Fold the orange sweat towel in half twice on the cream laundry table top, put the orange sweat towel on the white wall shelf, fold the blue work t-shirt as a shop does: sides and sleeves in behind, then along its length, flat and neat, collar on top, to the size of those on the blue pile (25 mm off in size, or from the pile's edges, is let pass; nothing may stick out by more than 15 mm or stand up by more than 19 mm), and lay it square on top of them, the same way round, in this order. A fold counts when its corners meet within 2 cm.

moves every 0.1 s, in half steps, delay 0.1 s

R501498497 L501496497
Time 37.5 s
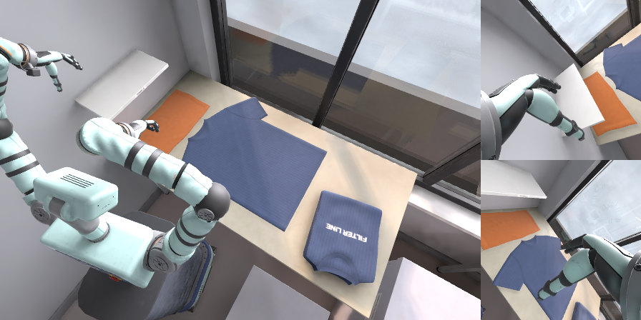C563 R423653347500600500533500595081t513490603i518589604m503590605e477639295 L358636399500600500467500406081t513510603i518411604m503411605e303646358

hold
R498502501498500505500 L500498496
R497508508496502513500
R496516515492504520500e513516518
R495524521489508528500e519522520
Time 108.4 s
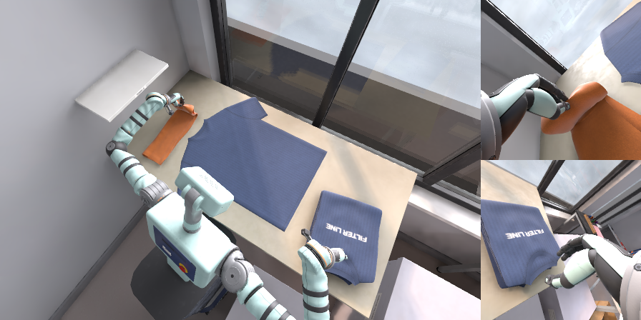C563 R569727272500600500600500505043t513512604i518567605m503567605e540719205 L407761474512597519449522417000t515464602i518451605m504453604e346740390

L471490445504500498500
L471490445503500496500
L472492445503500496500i498527485
L472496445504500498500
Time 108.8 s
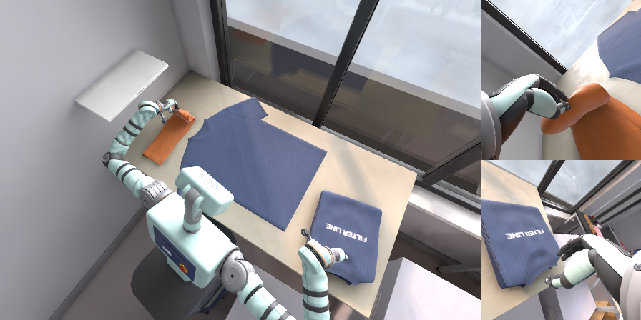C563 R569727272500600500600500505043t513512604i518567605m503567605e540718205 L401759462514596524450527418000t515464602i518451606m504453604e339750381

L473498446504500498500
L473498446
L471500447503500496500
L473504446
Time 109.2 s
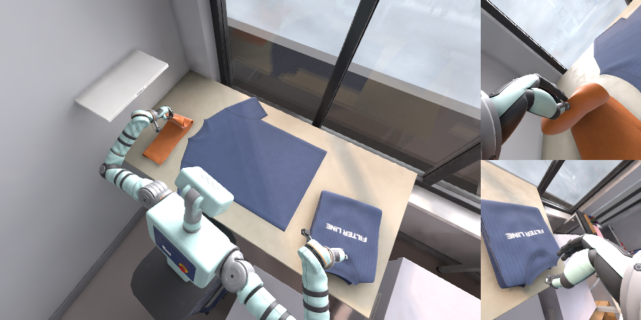C563 R569727272500600500600500505043t513512604i518567605m503567605e540718205 L396759450515595526450530419000t515464602i518451605m504453604e334757371

L473508446504500498500
L472508449504500498500
L476508452503500496500
L477510453503500496500
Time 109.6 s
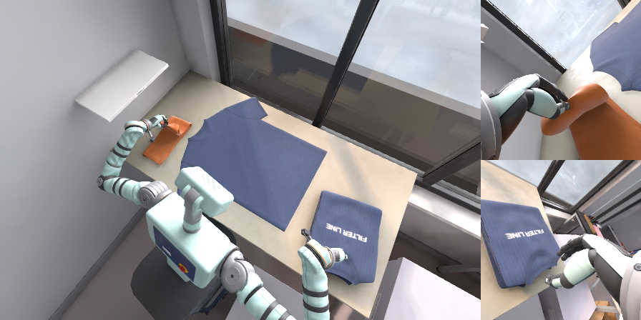C563 R569727272500600500600500505043t513512604i518567605m503567605e540718205 L390761439517594530451534420000t515464602i518451606m504453604e331764359

L478512455503500496500
L479516459503500496500e505538451
L481518462504500498500e508538454
L482520464504500498500e510536453
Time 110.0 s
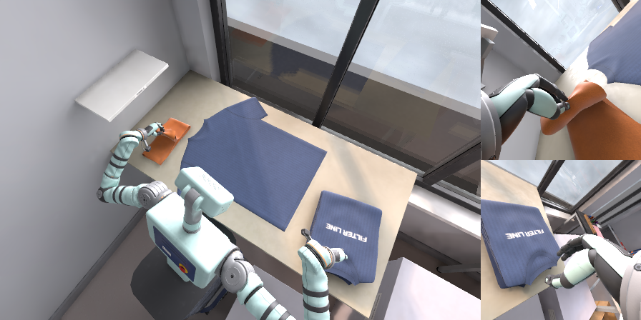C563 R569727272500600500600500505043t513512604i518567605m503567605e540719205 L386764429519593532452538421000t515464602i518451606m504453604e331772347

L483520466e511532454
L485518470503502496500e514530457
L491510482
L496502493500500500500
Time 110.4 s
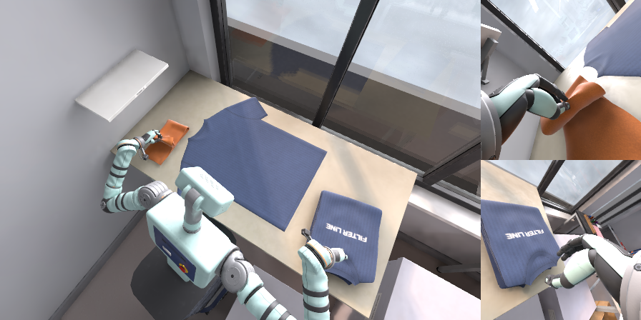C563 R569727272500600500600500505043t513512604i518567605m503567605e540719205 L382769422521591535452541422000t515464602i518451606m504453604e334780336

hold
hold
hold
hold
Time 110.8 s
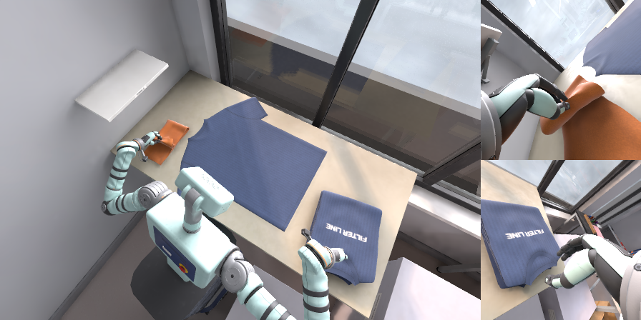C563 R569727272500600500600500505043t513512604i518567605m503567605e540719205 L382769422521591535452541422000t515464602i518451606m504453604e334780335

L495498494
L489498487500502500500
L487498482500504500500
L485500479500504500500
